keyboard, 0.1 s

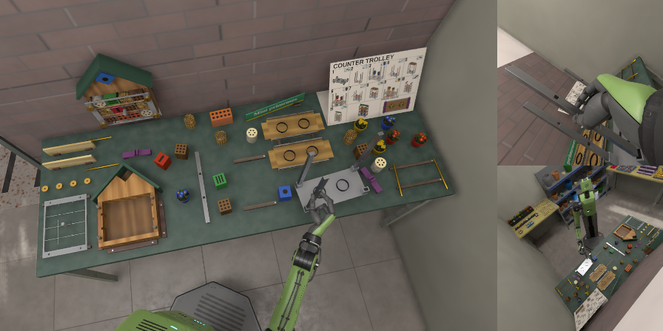R 235 1130 352, -24 -5 97, 97 -7 24, 11, tips 15 33 124, 22 60 125, 3 59 124, -10 35 62. Base. Camera 1381, -1 92 38, 100 1 0

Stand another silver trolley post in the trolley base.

> f3 x11
